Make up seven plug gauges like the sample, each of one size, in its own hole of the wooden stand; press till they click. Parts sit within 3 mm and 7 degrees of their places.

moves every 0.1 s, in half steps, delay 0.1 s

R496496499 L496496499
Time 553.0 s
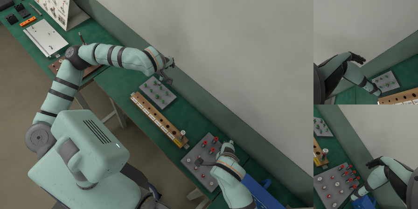C563 R555695296500600500552500586081t513490603i518589604m503590605e565674208 L507677373500600500448500414081t513510603i518411604m503410605e426654374

B498504496
B492514485
R493494499 B486527471
B481539459
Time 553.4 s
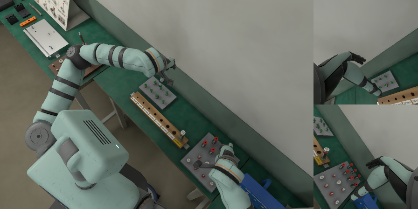C563 R553696292499600500555501584081t513490603i518589604m503590605e560674206 L508678371499600500446499416081t513510603i518411604m503410605e425654375

B477547451
B476550448
B477548450
B479541456
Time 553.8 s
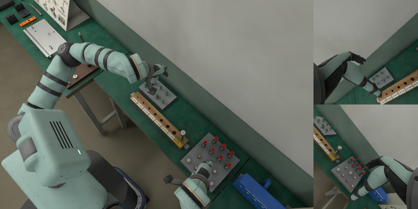C563 R529694276500600500568500574081t513490603i518589604m503590605e522674189 L497677361500600500432500426081t513510603i518411604m503410605e419654379

L510502499 B484532466
B490519480
hold
hold
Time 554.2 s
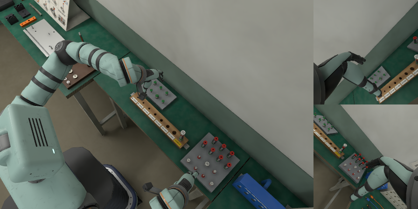C563 R519694271500600500573500569081t513490603i518589604m503590605e507674184 L494677358500600500427500431081t513510603i518411604m503410605e418655380

L506498494
hold
hold
hold
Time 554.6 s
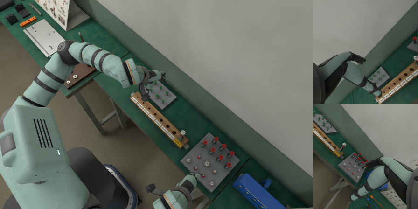C563 R521695270499600500573500569081t513490603i518589604m503590605e506674184 L496677357500600500427500431081t513510603i518411604m503410605e417654380

hold
hold
hold
Lm500503500
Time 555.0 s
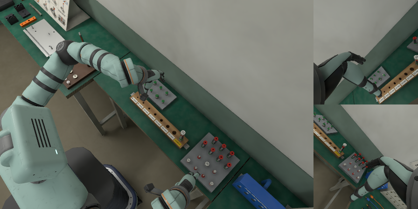C563 R521695270500600500573500569081t513490603i518589604m503590605e506674184 L495677357500600500428500431081t513510603i518411604m503410605e417654380

Li498500500m500520498
Li496500500m500543484
Li496500500m501546463
Li497500500m502528463
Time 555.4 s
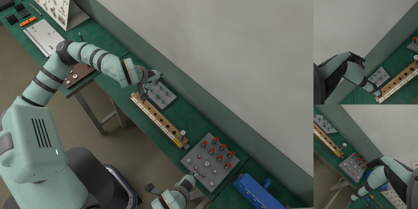C563 R521695271500600500573500569081t513490603i518589604m503590605e506674184 L495677357500600500428500431070t513510603i515411604m503445596e417654380

Lm501510478
hold
Lm500501496
R496496500
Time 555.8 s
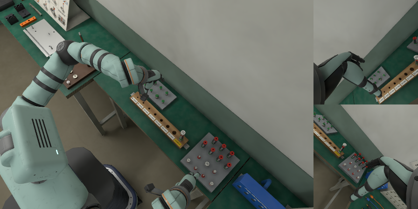C563 R521695271500600500573500569081t513490603i518589604m503590605e506674184 L495677357500600500428500431061t513510603i513411604m505463566e417654380

Rm500497500
Ri498500500m500480498
Ri496500500m501457483
Ri496500500m502454463
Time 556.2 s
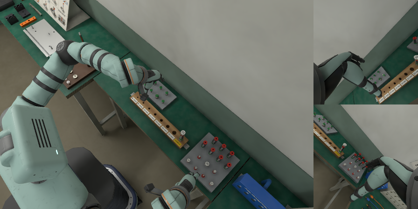C563 R521695271500600500573500569080t513490603i517589604m504576604e506674184 L495677357500600500428500431061t513511603i513411604m505463563e417654380

Ri497500500m501472464
Rm501490478
hold
Rm500499495
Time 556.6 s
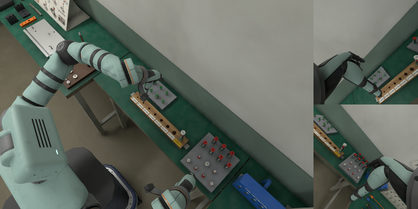C563 R521695271500600500573500569061t513490603i513589604m505537566e506674184 L495677357500600500428500431061t513511603i513411604m505463563e417654380

Rt500501500i500499500 Lt500499500i500501500
R512506507t500507501i500494501 L497514510t500493501i500507501
R534518517t500512501i500488501 L497534521t500488501i500512501
R555530528t500515501i500485501 L499556534t500485501i500515501
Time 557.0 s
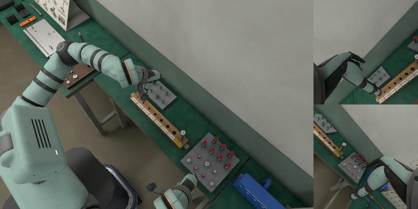C563 R523696272499600500573501569054t513494604i513584605m505537562e507674184 L495680359500600500428500431054t513506604i513416605m505463563e417655381

R571540537t500512500i500487500 L503574545t500487500i500513500
R579544539t500512500i500488500 L502584549t500488500i500512500
R580546537t500504500i500497500 L501584548t500493500i500507500m500500499
R581546536t501514499i501488499m500500499 L500584546t500499500i500501500
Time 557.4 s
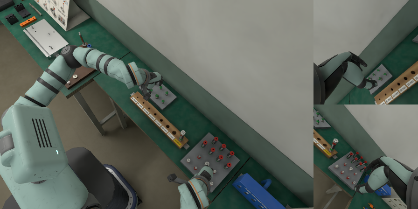C563 R540706280498600499573502569030t513510605i513567605m505537562e508664189 L496697369500600500428500431029t513490605i513433605m505463563e415667386

R582544534t500502500i500497500m501500500e503410593 L500584546t500501500i500501500e485574515
R583544537t500503500i500498500m500500501e515444602 L501584548t501487498i501514498m500500499
R582544538t500507499i500492499m500500499e525478603 L502584549t500499500i500501500m501500500
R581546540t499500500i499500500m499500500e531506597 L503582548501502498500t500499500
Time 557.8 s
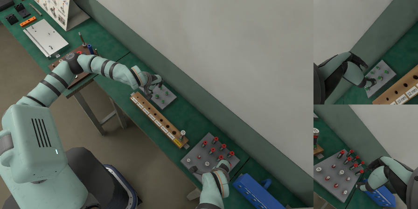C563 R558717287499600499573502569022t513515604i513563605m505537562e509645208 L497717379499600500428499431019t513484604i514441605m505463562e411682390

R577546538 L503580545i499494501m500500501
R563544530t500497500m500500501 L501572535
R545542522i500502500 L499560522
R523540513 L496548511
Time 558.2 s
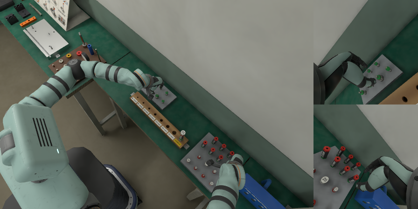C563 R576729295499600499573501569021t513516604i513563605m505537562e517652228 L498736389500600500427500432024t513486604i513435606m505463563e408696390

R507536504 L496538503
R497522501 L496522500
R496506500
hold
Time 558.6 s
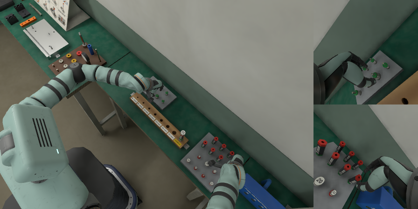C563 R577735296500600500573501569021t513516604i513563605m505537562e518654231 L498742389500600500427500432024t513486604i513435606m505463563e407699390

Rt500501500i500499500 Lt500499500i500502500
Rt500504500i500496500 Lt500496499i500505499m500500499
Rt500501500i500499500 Lt500499500i500502500m500500499
Rt500506499i500495499m500500499 Lm500500501
Rt500499500i500501500m501500500 Lm500500501
Ri500501500m500500501
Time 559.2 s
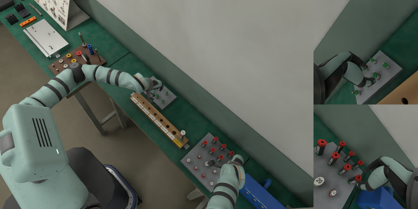C563 R577735296500600500573500569016t513520604i513559605m505537562e518654231 L498742389500600500427500432021t513484604i513437606m505464562e407699390

Rm500500501
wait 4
R494494499 L496496500
R493492501 L494494499
R493494501
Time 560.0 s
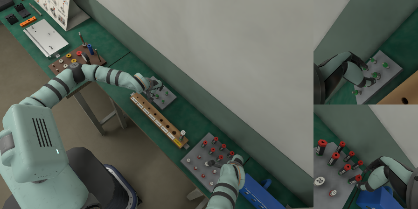C563 R577735296500600500573500569019t513517604i513561605m505537563e518654231 L498742389500600500427500432022t513485604i513437606m505464563e407699390

hold
hold
L499516502
L498534504
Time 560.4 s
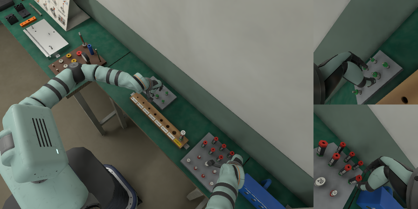C563 R576735296500600500573500569019t513517604i513561605m505537563e518654231 L498742389500600500427500432022t513485604i513437606m505464563e407699390

L498538504
L497536501t500498500i500502500
L496524500t500496500i500505499m500500499
Lt500498500i500501500m500500499
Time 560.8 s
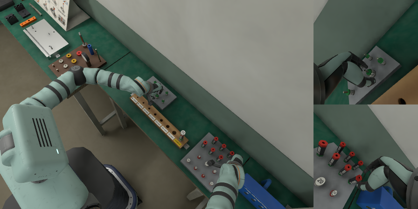C563 R576735296500600500573500569019t513517604i513561605m505537563e518654231 L498751390500600500427500432019t513483604i513439605m505464562e407704389

Lm500499500
L498498499t500498500i500502500m500500501
Lt500496500i500506500
hold
Lt500496500i500505500
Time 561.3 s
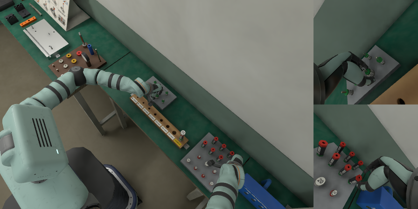C563 R576735296500600500573500569019t513517604i513561605m505537563e518654231 L498751390500600500427500432016t513480604i513442605m505463563e407704389

Lt499496500i500506500
Lt499496500i500506500
Lt500496500i500500499
Lt501497499i501505498m500500499
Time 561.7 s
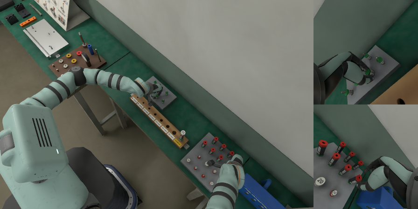C563 R576735296500600500573500569019t513517604i513561605m505537563e518654231 L498751390500600500427500432009t513476605i513447606m505464563e407704389

Lt501494498i502509497m500500498
Lt501490497i502513496m500500497
Lm500500497
Li501511497m500500497
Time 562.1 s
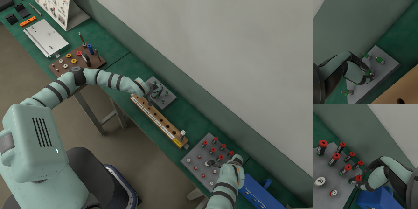C563 R576735296500600500573500569019t513517604i513561605m505537563e518654231 L498752390500600500427500432008t513476604i513448605m505463560e407704389

Lm500500497
hold
Lm500500497
L496494498
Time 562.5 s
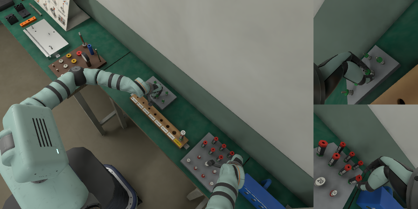C563 R576735296500600500573500569019t513517604i513561605m505537563e518654231 L498751390500600500427500432008t513476604i513448605m505463557e407704389

L496482498
L496466498m500500498
L501446489
L506432476
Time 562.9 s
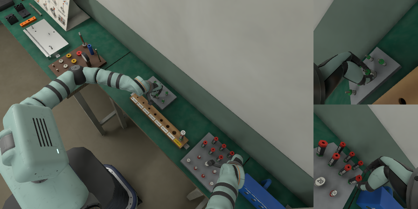C563 R576735296500600500573500569019t513517604i513561605m505537563e518654231 L498747389500600500427500432008t513476604i513448605m505463555e407703389

R496496498 L517438452m500499498
L528454429e549472477
L534476414
L536494406
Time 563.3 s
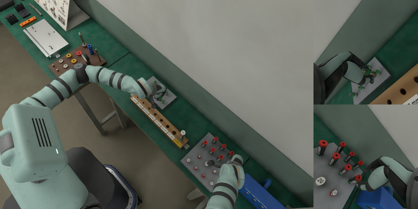C563 R576735296500600500573500569019t513517604i513561605m505537563e518653231 L504735374500600500427500432008t513476604i513448605m505462552e416696385

L536504406
L535506407
L535506407
L535506407
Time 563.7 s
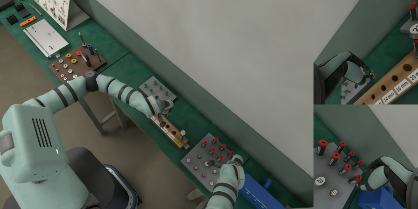C563 R576735296500600500573500569019t513517604i513561605m505537563e518653231 L512737356500600500427500432008t513476604i513448605m505462552e426696377

L530512416
L524520431
L512526461
L502530488
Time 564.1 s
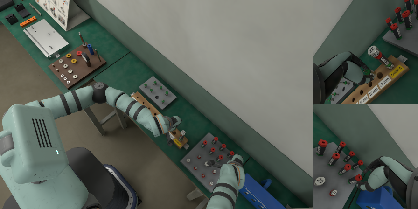C563 R576735296500600500573500569019t513517604i513561605m505537563e518653231 L519742339500600500427500432008t513476604i513448605m505462552e437698363

L496520498
L496506500
hold
hold
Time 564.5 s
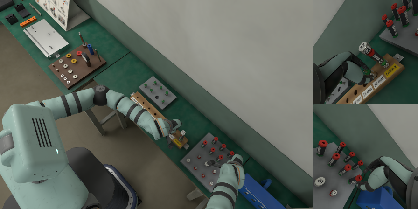C563 R576735296500600500573500569019t513517604i513561605m505537563e518653231 L519746339500600500427500432008t513476604i513448605m505462552e437701361

hold
hold
L497498501
L499500502
L498502499
